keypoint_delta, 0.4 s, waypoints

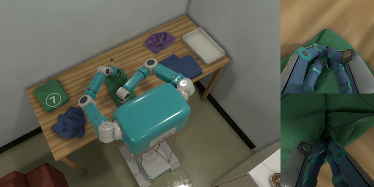R -126 1537 704, -5 100 -2, -85 -5 -52, 0, tips 0 -7 124, 7 0 128, 0 7 128, -8 0 126. L -186 1544 1029, 40 78 48, 72 -60 37, 1, tips 0 5 123, 9 0 123, 0 -10 121, -8 0 123. Base. Camera 2351, 0 88 47, 100 0 0

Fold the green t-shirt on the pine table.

R499499499533502520468499481t500481500i519500494m500521494r481500498 L500497501520483509475519486t500519500i516500501m500486503r484500500 B500500500
